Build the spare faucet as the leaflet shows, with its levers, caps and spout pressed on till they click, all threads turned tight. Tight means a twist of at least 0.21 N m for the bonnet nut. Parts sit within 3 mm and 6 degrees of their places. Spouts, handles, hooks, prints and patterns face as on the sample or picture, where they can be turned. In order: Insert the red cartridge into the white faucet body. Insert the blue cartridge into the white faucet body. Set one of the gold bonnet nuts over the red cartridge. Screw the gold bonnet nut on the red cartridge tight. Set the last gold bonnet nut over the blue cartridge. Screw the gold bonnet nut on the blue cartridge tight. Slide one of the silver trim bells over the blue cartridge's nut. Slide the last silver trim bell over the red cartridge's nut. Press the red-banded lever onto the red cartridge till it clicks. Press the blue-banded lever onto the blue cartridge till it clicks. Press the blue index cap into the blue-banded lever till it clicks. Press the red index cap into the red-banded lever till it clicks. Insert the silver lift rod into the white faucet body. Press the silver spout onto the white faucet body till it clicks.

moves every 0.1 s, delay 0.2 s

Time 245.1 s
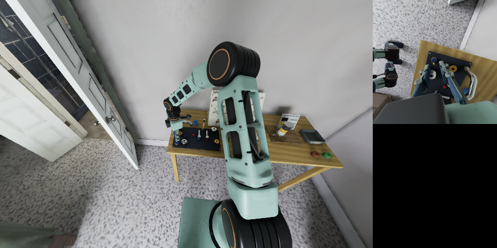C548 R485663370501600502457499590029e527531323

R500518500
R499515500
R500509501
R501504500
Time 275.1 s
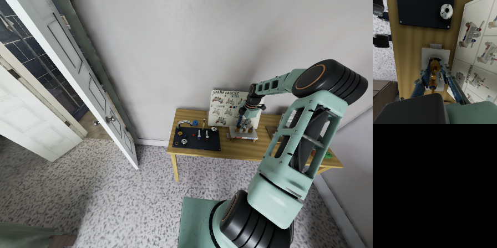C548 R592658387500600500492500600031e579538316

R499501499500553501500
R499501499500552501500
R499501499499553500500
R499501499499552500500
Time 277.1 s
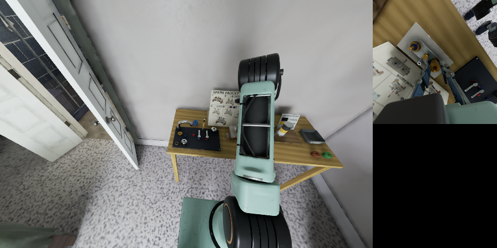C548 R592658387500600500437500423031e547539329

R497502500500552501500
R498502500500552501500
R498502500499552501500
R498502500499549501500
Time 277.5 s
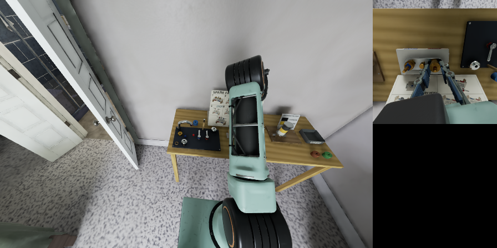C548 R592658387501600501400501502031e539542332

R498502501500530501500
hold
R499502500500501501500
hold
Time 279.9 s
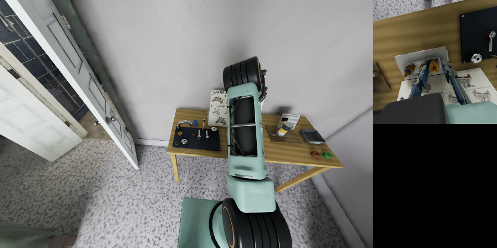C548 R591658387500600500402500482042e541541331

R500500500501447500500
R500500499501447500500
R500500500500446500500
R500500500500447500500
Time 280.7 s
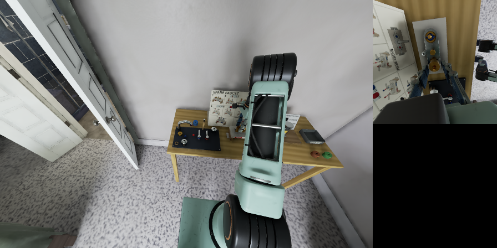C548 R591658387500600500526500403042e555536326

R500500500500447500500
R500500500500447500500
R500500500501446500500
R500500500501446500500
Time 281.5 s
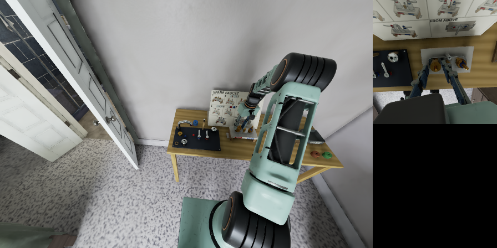C548 R591658387500600500598500521042e567535321

R500500500501447500500
R500500500500446500500
R500500500500446500500
R500500500501446500500
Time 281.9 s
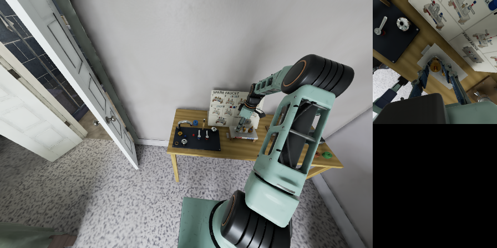C548 R591658387500600500552500586042e574536318

R500500500501447500500
R500500500500447499500
R500500500500447499500
R500500500500446500500
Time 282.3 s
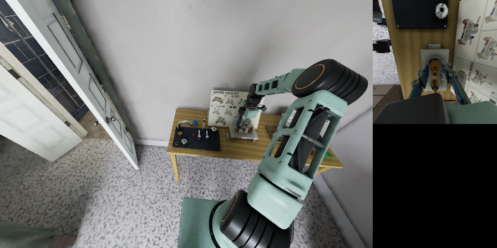C548 R591658387501600500463500593042e582539315

R500500499500448500500
R500500500501456500500
R500500500501466500500
R500500500500482500500
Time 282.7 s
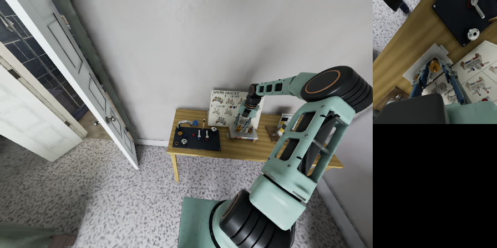C548 R591658387501600500412501548042e587541313

hold
R500500500500499500500
R500500500500500500479
hold
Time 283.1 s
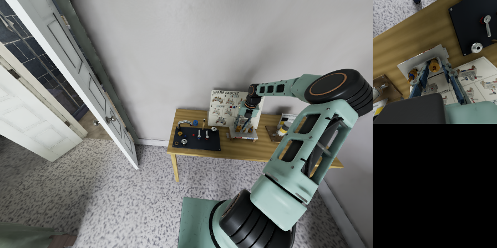C548 R591658387501600500403501526042e589542311

hold
hold
hold
hold
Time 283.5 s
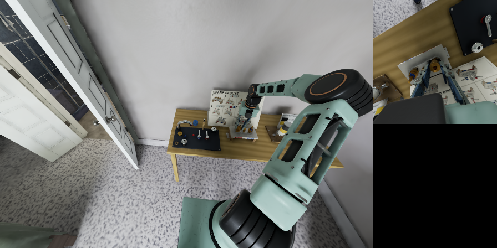C548 R592658387501600500404501526031e589542312

hold
hold
R499500500500508501500
R499499500500516501500
R499499500500524501500
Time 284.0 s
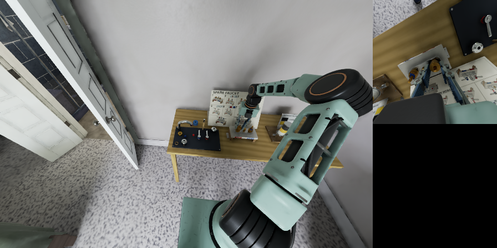C548 R592658387501600500404501528031e589542312

R499499500500532501500
R499499500500542501500
R499499500500549501500
R499499500500553501500
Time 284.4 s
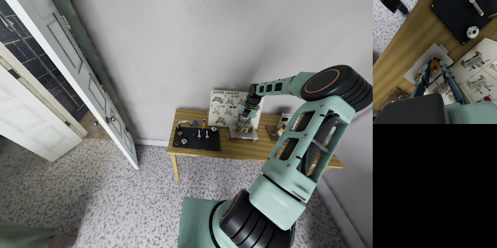C548 R592658387501600500431501572031e585540313

R499499500500554501500
R499499500500555501500
R499499500500555501500
R499499499500554501500
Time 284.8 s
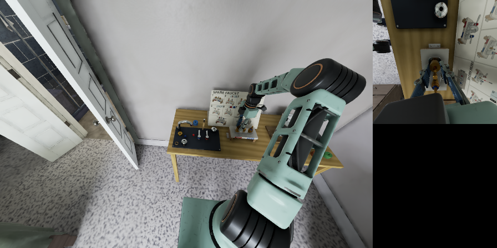C548 R592658387501600500495500600031e580538315

R499499499500555500500
R499500499500555500500
R499500499499555500500
R498500499499554501500
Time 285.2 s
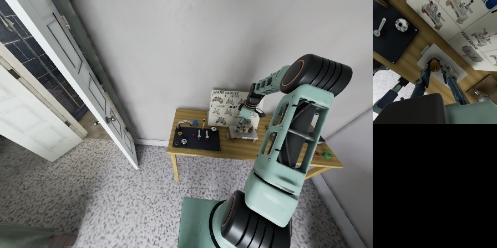C548 R592658387500600501578499563031e571536319

R498500499499555501500
R498500499499555501500
R498500499499554501500
R498500499500554501500
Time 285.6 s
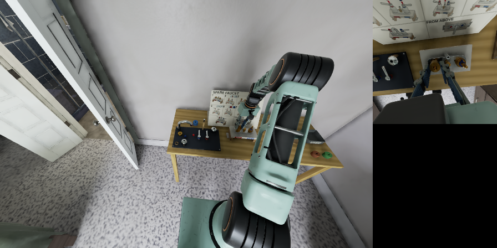C548 R592658387501600501600499495031e565535321

R498500499500554501500
R497500499500555502500
R497500499500555502500
R497500499500554501500
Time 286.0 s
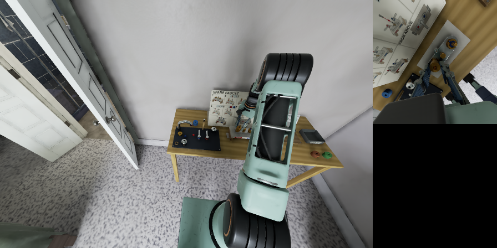C548 R592658387501600500555499417031e556536325

R497500499500554501500
R497500499500554501500
R497500499500555501500
R497500499500555501500
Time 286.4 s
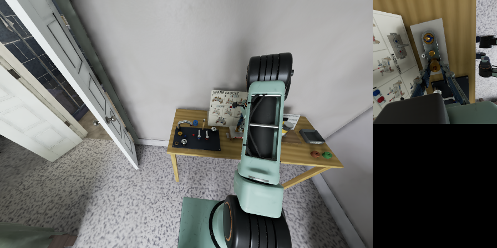C548 R592658387501600500476500403031e549538328

R497500500500555501500
R497500500500555501500
R497500500500554501500
R497500500500555501500
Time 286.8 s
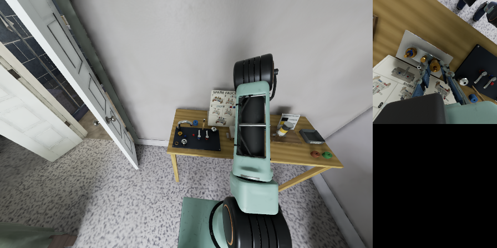C548 R592658387501600500412501453031e543540330

R498500500500553501500
R498500500500544501500
R498500500500535501500
R498500500500519501500
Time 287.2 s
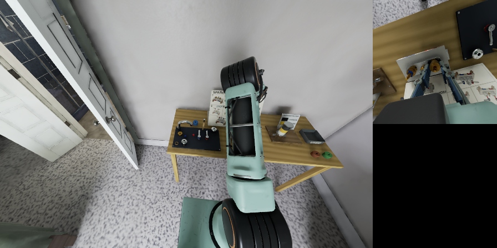C548 R592658387501600500402501521031e538543332

R498500500500507501500
hold
hold
R498500500500499501517
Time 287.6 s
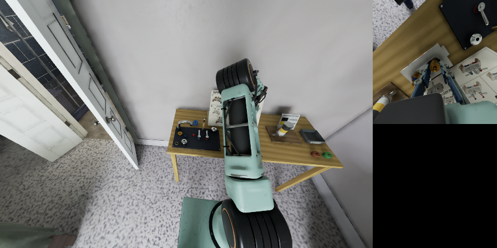C548 R592658387501600500411501545031e535545333

hold
hold
hold
hold
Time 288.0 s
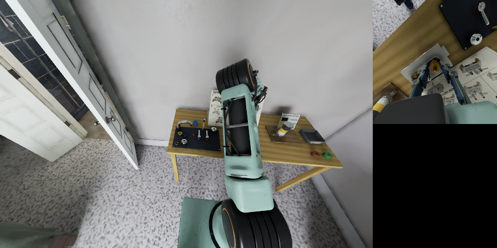C548 R591658387501600500411501545047e535545333

hold
hold
R501501500500500500494
hold
R500500500
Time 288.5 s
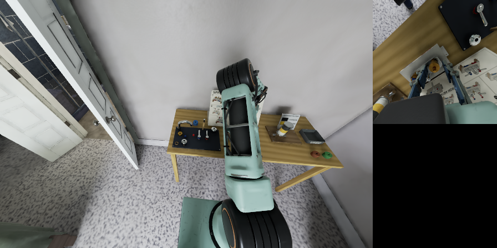C548 R591658387500600500410500544048e536544333

hold
R500500500500499500500
R501500500500492500500
R502499501500484500500
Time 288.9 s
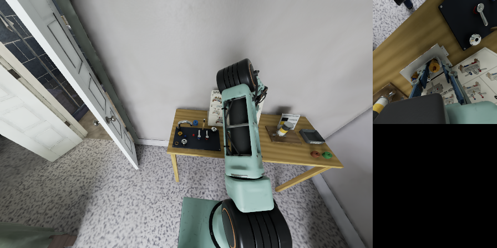C548 R591658387500600500410500544042e536545333

R501499501500477500500
R501500500500472500500
R500500500500462500500
R500499500501454500500
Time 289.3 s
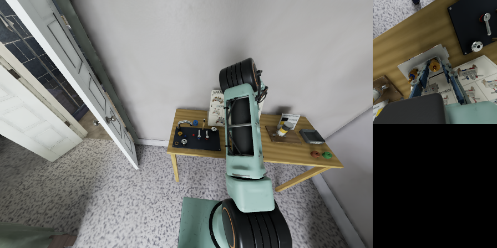C548 R592658387500600500402500518042e539543332

R500500500501452500500
R500500500500450500500
R500500500500450500500
R500500500500451500500
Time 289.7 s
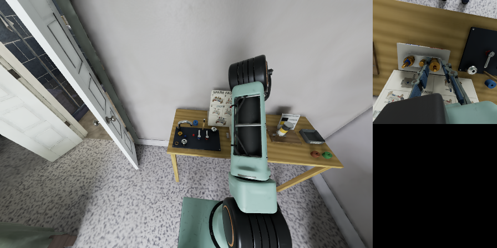C548 R592658387500600500413500451042e545540330

R500499500501450500500
R500499500501450500500
R500500499500450500500
R500500500500450500500
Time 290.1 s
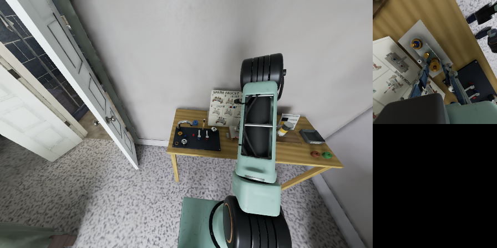C548 R592658387500600500461500408042e549538328

R500500501501450500500
R500500500501451500500
R500500500500458500500
R500499500500468500500
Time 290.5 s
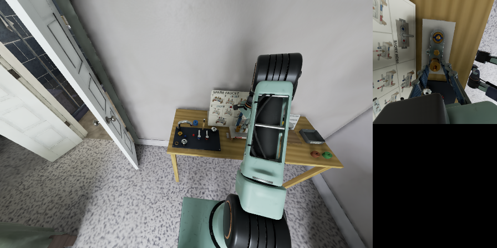C548 R592658387500600500536500407042e556536325

R500499500500483500500
R500500500500495500500
hold
hold
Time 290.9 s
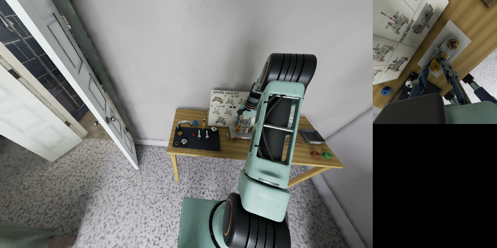C548 R592657387500600500575500434042e560535324

R500500500500500500479
hold
hold
R499500500
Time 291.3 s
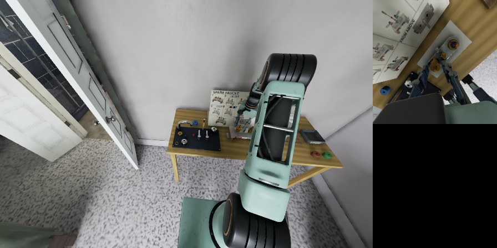C548 R592658387500600500575500434040e560536324

hold
hold
R499500500500506500500
R499500500500515500500
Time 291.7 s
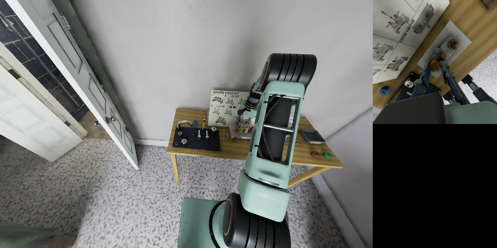C548 R592658387500600500575500434031e560536324

R499500500500525500500
R499500500500534500500
R499500500500538500500
R499500500500539500500
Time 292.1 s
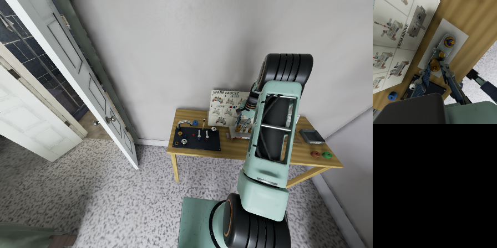C548 R592658387500600500554500416031e556536325

R499500500500535501500
R499500500500529501500
R499500500500520500500
R499500500500509500500
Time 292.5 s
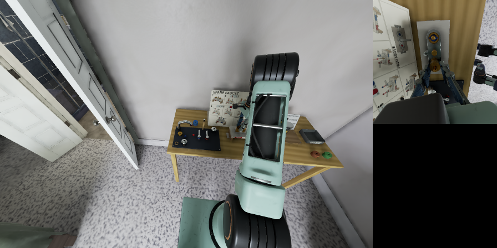C548 R592658387500600500508500400031e553536326

hold
hold
R499500501500510500500
R499500501500521500500
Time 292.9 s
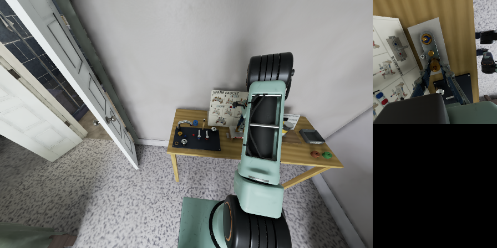C548 R592658387501600501489501401031e551537327

R499500501499530501500
R499500501499535501500
R499500501499538500500
R499500501499538500500
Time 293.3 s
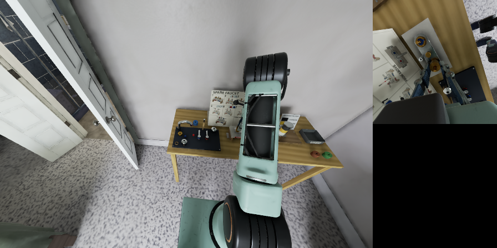C548 R592658387500600501455501411031e548538328

R499500501499533501500
R499500501500525501500
R499500501500514501500
hold
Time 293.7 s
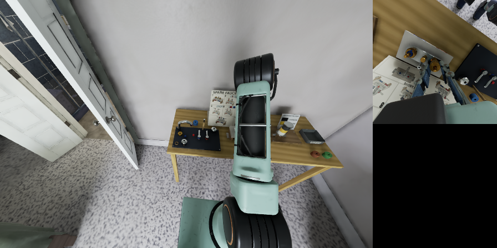C548 R592657387501600501416501445031e544540330

hold
R500500501499510501500
R500500501499521501500
R500501501500530501500
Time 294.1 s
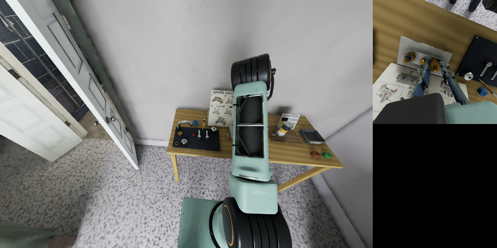C548 R592657387501600501412501452031e543540330

R500501501500537501500
R500501501500540501500
R500501501500540501500
R500501501500536501500
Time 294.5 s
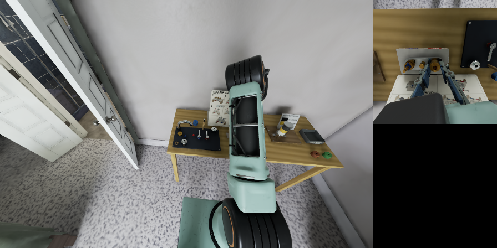C548 R592657387501600500400501491031e540542332

R500501500499529500500
R499501499499517500500
R499501498
hold
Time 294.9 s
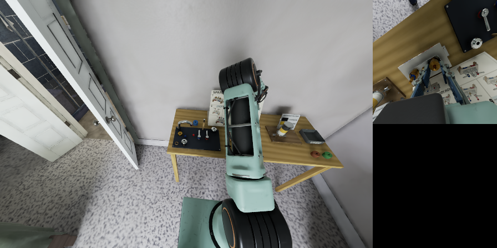C548 R592657387501600500409501540032e537545333

R499501498500503501500
hold
R499501498500502501517
hold
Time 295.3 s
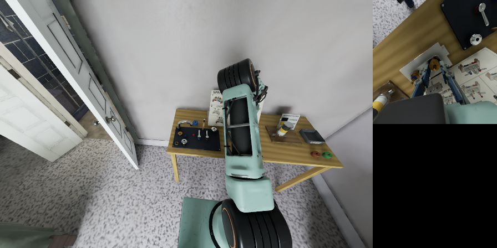C548 R592657387501600500409501542031e536544333

hold
hold
hold
hold
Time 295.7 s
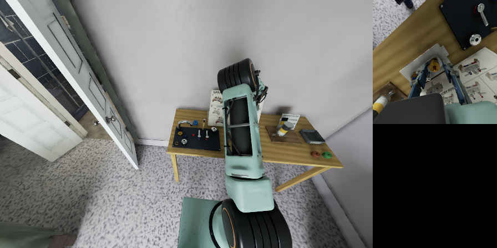C548 R592657387500600501410500544048e537544333

R500493500
R498486500500497500500
R489478498500488500500
R480475497500478500500
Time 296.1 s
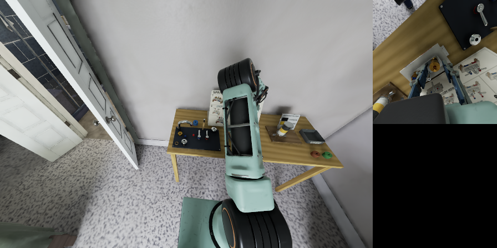C548 R592656387500600500410500544048e537544333

R471480496500469499500
R467489495500462499500
R465496496499460500500
R466500496499461500500
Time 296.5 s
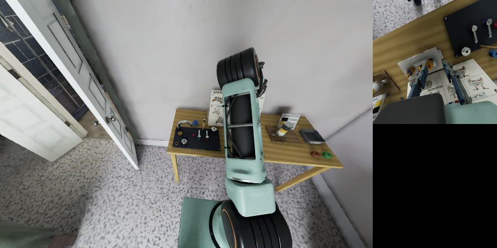C548 R582647386501600501400501507048e531533325

R465503497500461500500
R464505497500460500500
R465506497500460500500
R466505498500461501500
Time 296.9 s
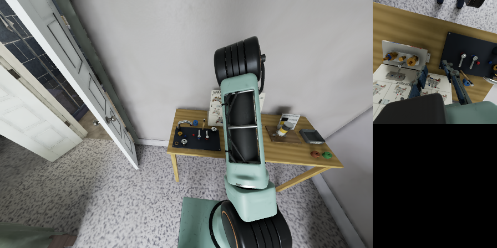C548 R569647384501600500411501455048e529529321

R465505499500460501500
R465506500500461500500
R465506499500461500500
R465506499500460500500
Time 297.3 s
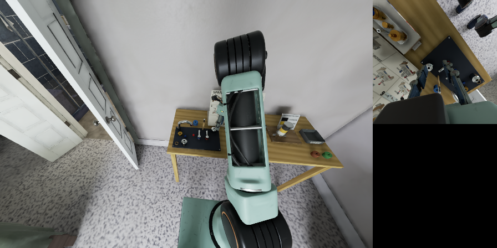C548 R553649383500600500453501412048e527526318

R466505501500461500500
R465505502500461501500
R465506502500460501500
R466506502500461500500
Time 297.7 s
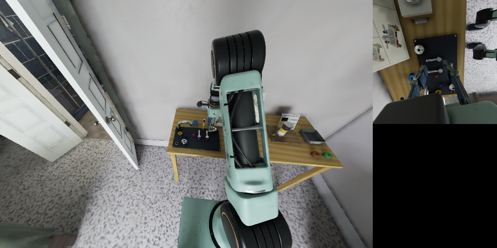C548 R535652383501600500519500402048e524525317

R465506503500461500500
R465506503500460500500
R465506504500460501500
R465506504500461501500
